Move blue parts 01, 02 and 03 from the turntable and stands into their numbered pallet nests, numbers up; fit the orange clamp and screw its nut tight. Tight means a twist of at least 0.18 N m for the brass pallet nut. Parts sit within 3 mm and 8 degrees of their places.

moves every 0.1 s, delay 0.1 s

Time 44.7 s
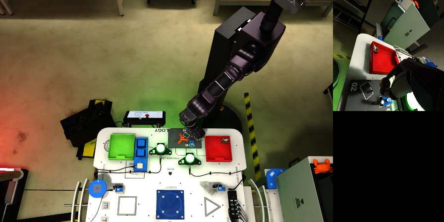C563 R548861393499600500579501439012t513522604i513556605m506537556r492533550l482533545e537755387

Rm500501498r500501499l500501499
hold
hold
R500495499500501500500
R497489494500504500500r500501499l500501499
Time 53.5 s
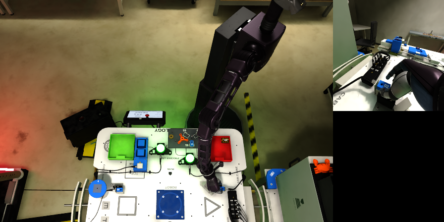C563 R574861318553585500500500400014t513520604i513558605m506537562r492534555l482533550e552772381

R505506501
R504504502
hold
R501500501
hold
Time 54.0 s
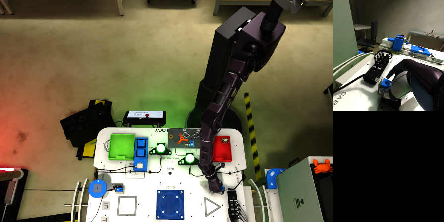C563 R576865318553585500500500400016t513519605i513560605m506537563r492534556l482533550e554776381

hold
hold
Rt500505500i499495500
hold
Rt500505500i500495500
Rt500504500i501494500
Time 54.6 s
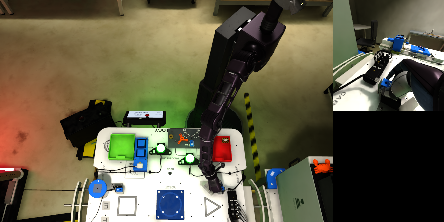C563 R576865318553585500500500400011t513523605i512556606m506537563r492534556l482533550e554776381

Rt500504500i501494500
Rt500503499i500496499
Rt501508497i501493497m500500498r500500498l500500499
Rt501512496i502489496m500500497l501500498
R501497502t501512496i502489496r500500497
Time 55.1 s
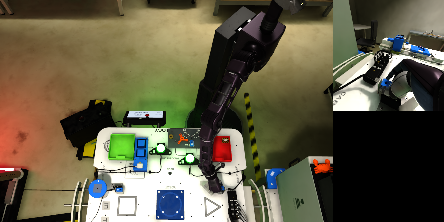C563 R576865318553585500500500400008t513525604i513553605m506537562r492534555l482533550e554776381

R501494502m500500497l501500498
R501488501i501488496r500500498l500500498
R501481501m500500497r500500498l500500498
R501479502r500500498l500500498
R501482502
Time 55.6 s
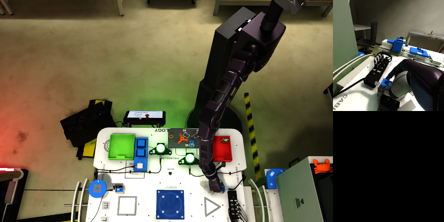C563 R576860318553585500500500400007t513525604i513553605m506537557r492534552l482533546e551771380

R500489502i502489497m500500497r500500498l500501498
hold
R501498501
Rt501511497m500501498r500501498l500501499
hold
R501498502500499500500
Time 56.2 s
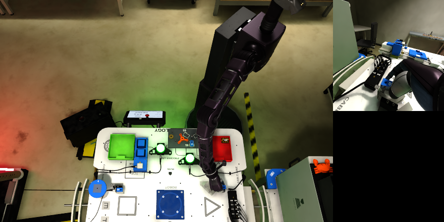C563 R576856318553585500500500400007t513525604i513553605m506537554r492534549l482534544e548766381

R502493505500496500500
R503487509500492500500
R506483518500482500500r500501499l500500499
R507482526500472500500
R507485533500465500500
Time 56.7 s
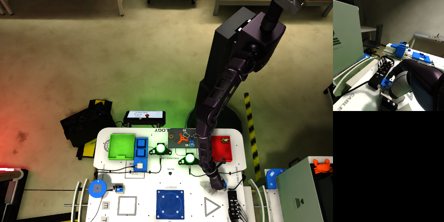C563 R577852322552585507513500401008t513525604i513553605m506538553r492535548l482535543e546762381

R506489537500461500500
R504492537500460500500
R502494536500460500500
R501495535500460500500
R500496535500459500500
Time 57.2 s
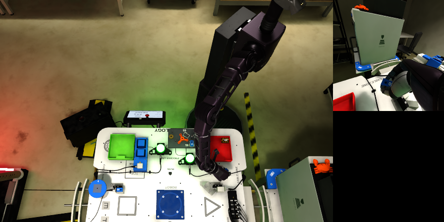C563 R580847338540585533565499424007t513525604i513553605m506538553r492535547l482535543e546759380

R499497534501459500500
R497498533501459500500
R496499533500459500500
R494499533500459500500
R493500533500459500500
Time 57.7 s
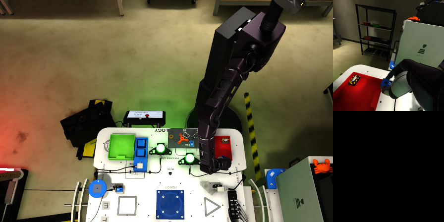C563 R578846357506586551600499491007t513525604i513553605m506538553r492535547l482535543e549761378

R491501533501459500500e508498495
R490501533501459500500
R489502532500460499500
R486503531500460499500
R484504531501460500500
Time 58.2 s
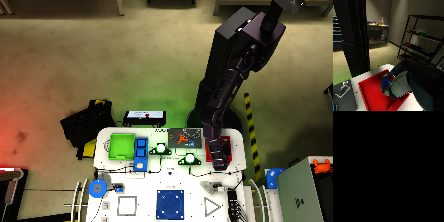C563 R572846373471586543581498558007t513525604i513553605m506538553r492535547l482535543e551759377

R483504531501459500500
R481505531500459500500
R478507530500459500500
R476509529501460500500
R474511528501460500500
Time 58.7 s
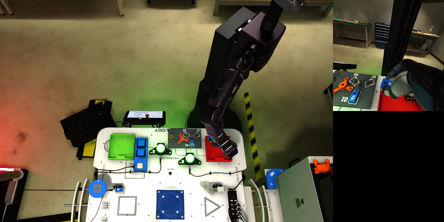C563 R562849387450586514524498597007t513525604i513553605m506538553r492535547l482535543e550759377

R473514527501461499500
R472521524501464499500e508514499
R475527520500469500500
R485526511500481500500
R494521505500492500500
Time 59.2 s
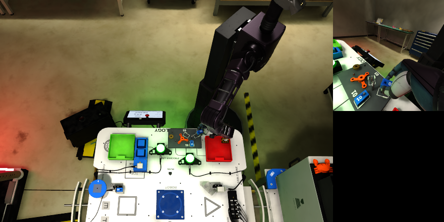C563 R548859399452586482460497592007t513525604i513553605m506538553r492535547l482535543e553765377

R499511501t502511497i501488496r499501500
R501504501
hold
hold
hold
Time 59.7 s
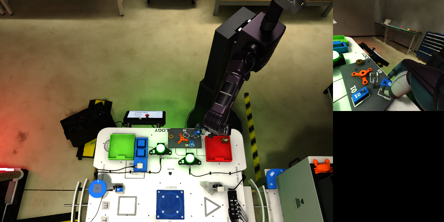C563 R547865400454586479454497589008t514525604i513553605m506538553r491536547l482535543e556770377

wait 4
R500500500
hold
hold
R501499500
hold
hold
R501502501501498500500
R501504500502497500500
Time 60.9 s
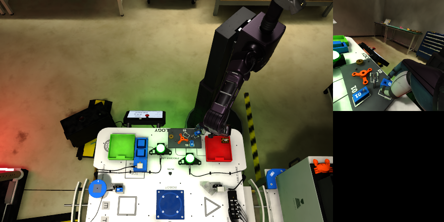C563 R547864400454586479454497589008t514525604i513553605m506538553r491536547l482535543e556769377

R501505500t500511497i502488496
R501504500501499500500
R501503501
hold
hold
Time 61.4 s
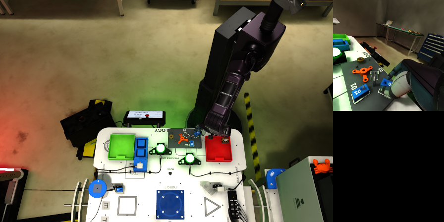C563 R547867400455587480451495587008t513525604i513553605m506538553r491536547l482535543e557771377

R501500500
hold
hold
hold
R501503501500501499500
R500506501499501498500
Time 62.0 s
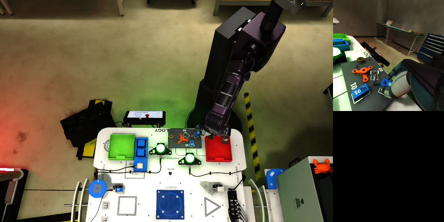C563 R547867400455587480451495587008t513525604i513553605m506538553r491536547l482535543e557771377

R500508501
R501509501
R501508500
R501507500
hold
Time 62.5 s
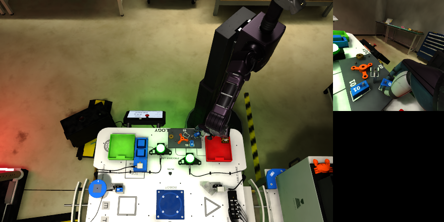C563 R547871400456587479452497588008t513525604i513553605m506538553r491536547l482535543e559774377

R501502501
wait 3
Rt500506499i501494498
Rt499500500i500499500
Rt500498500i500502500
Rt500496500i500504500
Rt500496500i500504500
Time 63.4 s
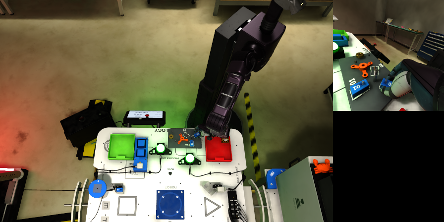C563 R547872400456587479452497588010t513523604i513554605m506538553r491536547l482535543e559775377

Rt500498500i500504500
Rt500499500m500499504r500500503l501498502
Rt500499500m500498506r500499503l501499504
R501495500m500499506r500498506l500499503
R501488500m499500505r500499503l500500505
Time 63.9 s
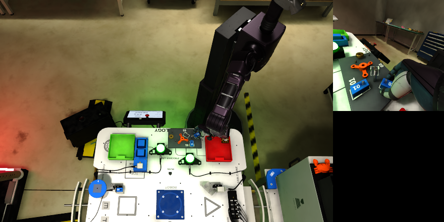C563 R547872400456587479452497588015t513520604i513559605m506537556r491536549l482533545e559775377

R501475497501497499500t500499500m499500504r500501503
R501461492502492497500m500500502r500500502
R501459484505483494500m500500501
R502467473508473490500
R503479466511466489500r500499501
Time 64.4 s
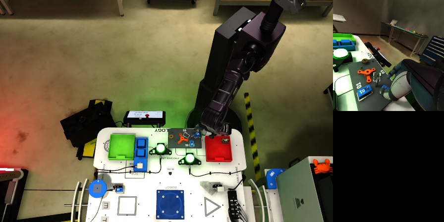C563 R547859396463590477442497581016t513519604i513559605m505536562r491535554l482533549e551763378

R504486462513464490500
R504490461514464492500
R505493461515464494500
R505495461515464496500
R506496460516463497500
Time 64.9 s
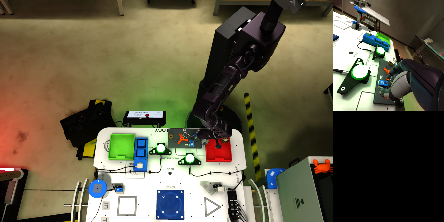C563 R549852377492599486405497532016t513519604i513559605m505536562r491534555l482533550e543753382

R507497459516463499500
R507498459516463502500
R507499459516464504500
R508500459516464506500
R509501458514464508500
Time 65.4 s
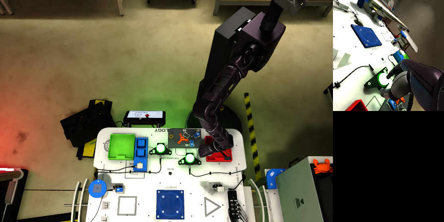C563 R551851357494599512405498469016t513519604i513559605m505536562r491534555l482533550e543753381

R510502458513463509500e519507488
R510502458512464511500
R510502457511463513500
R510503456509463514500
R510504455507464515500
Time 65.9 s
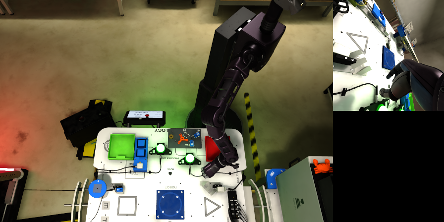C563 R553851335466591523442499418016t513519604i513559605m505536562r491534555l482533550e553757375

R510504454504465515500
R510504453502468514500
R509503459501475511500
R506502472500486506500
R503500486499494502500
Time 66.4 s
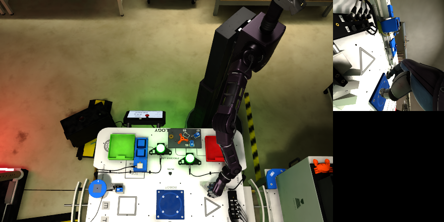C563 R556853311437578504495501400016t513519604i513559605m505536562r491534555l482533550e565764370

hold
hold
hold
hold
hold
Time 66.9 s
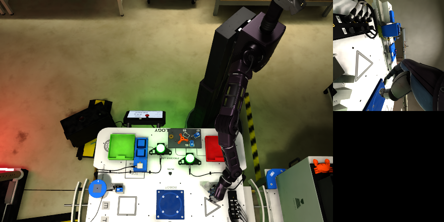C563 R557853307436577500500500400016t513519604i513559605m505536562r491534555l482533550e568766370

R500500502
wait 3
B498499500
B494495500
B487489500
B479483500
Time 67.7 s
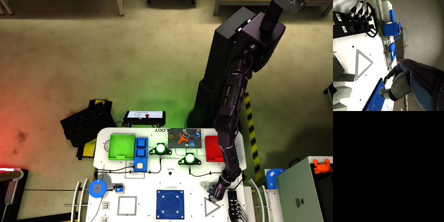C563 R555853307436577500500500400016t513519604i513559605m505536562r491534555l482533550e566766370

R497500502500500500500 B472477500
B466472500
B460468500
R501499501 B455465500
B452461500
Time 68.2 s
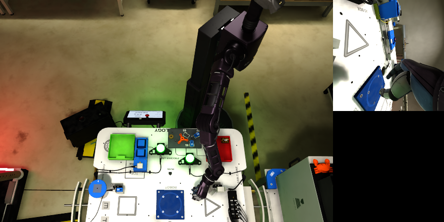C563 R535853309436577500500500400016t513519604i513559605m505536562r491534555l482533550e547766372

B449458500
B446456500
R499499501 B445456500
B445456499
B444455500
